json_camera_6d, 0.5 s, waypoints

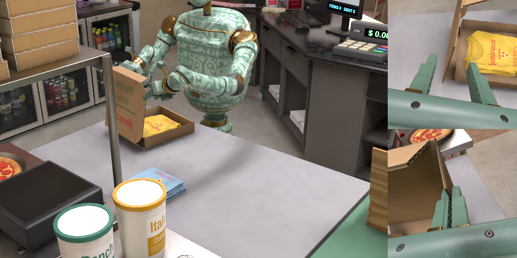R -351 -213 2136, -69 62 -37, -65 -31 69, 2. L -168 -127 1880, -60 28 75, 76 -9 64, 44. Base. Camera 1810, -1 -90 -43
{"right": {"position": [-0.351, -0.213, 2.136], "rotation": [-0.315, -0.718, -0.621, -0.649, -0.315, 0.693], "gripper": 0.002}, "left": {"position": [-0.168, -0.127, 1.880], "rotation": [-0.249, -0.955, 0.159, 0.760, -0.091, 0.644], "gripper": 0.044}, "base": [0.000, 0.000, 0.000]}

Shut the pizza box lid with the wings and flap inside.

{"right": {"position": [-0.352, -0.213, 2.136], "rotation": [-0.319, -0.722, -0.614, -0.647, -0.307, 0.697], "gripper": 0.000}, "left": {"position": [-0.188, -0.115, 1.905], "rotation": [-0.322, -0.913, 0.251, 0.761, -0.093, 0.642], "gripper": 0.038}, "base": [0.000, 0.000, 0.000]}
